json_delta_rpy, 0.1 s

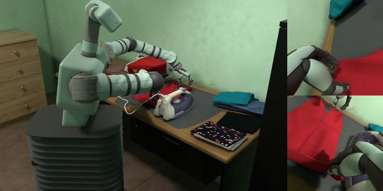R 352 285 53, -16 14 -98, 86 50 -7, 0, tips 12 36 105, 19 44 106, 4 40 105. L 568 543 46, -1 0 -100, -100 10 1, 41, tips 13 -13 104, 17 -66 106, 3 -67 105. Camera 331 -1213 788, -2 91 -42, 100 2 -1

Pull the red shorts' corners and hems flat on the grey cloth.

{"left": {"position": {"x": 1.9, "y": -1.9, "z": 0.3}, "rotation": {"roll": -0.1, "pitch": 0.0, "yaw": -3.7}, "grip": 0.52}}
